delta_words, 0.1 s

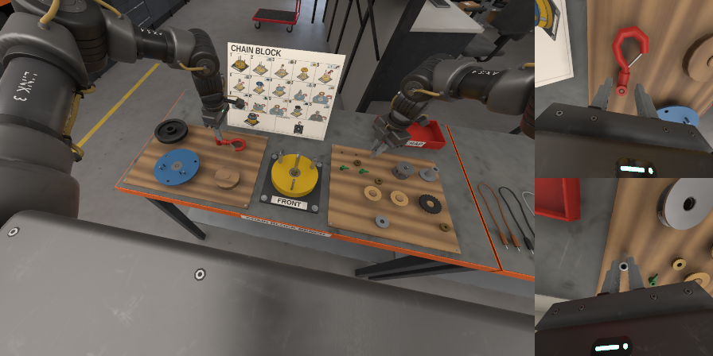R 402 544 450, 0 100 0, 30 0 -95, 15. L -171 523 516, 0 100 0, -26 0 -97, 40. Base. Camera 589, 0 86 52, 100 0 0

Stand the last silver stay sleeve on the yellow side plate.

R left 2 up 32 near 1 close 7 L right 0
